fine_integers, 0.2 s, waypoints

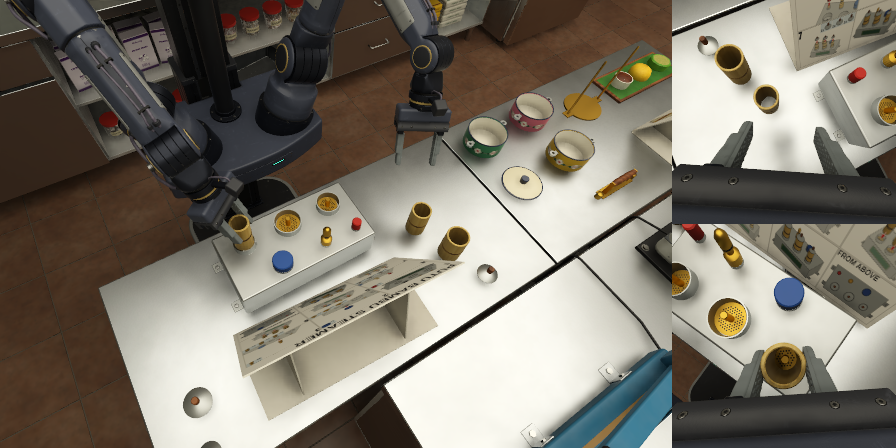R 416 -140 161, 33 27 -90, 64 -77 1, 41. L 464 274 196, 39 -23 -89, -50 -86 0, 69. Base. Camera 861 -230 918, -41 31 -86, 52 85 6
41617,-13969,16087,-27585,-9980,-6196,4115,46356,27401,19591,28368,-7680,6852,6851,0,0,0

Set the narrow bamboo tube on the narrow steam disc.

41620,-13938,15025,-27580,-9991,-6187,3133,46331,27385,19604,28369,-7684,6854,6851,1,12,-1
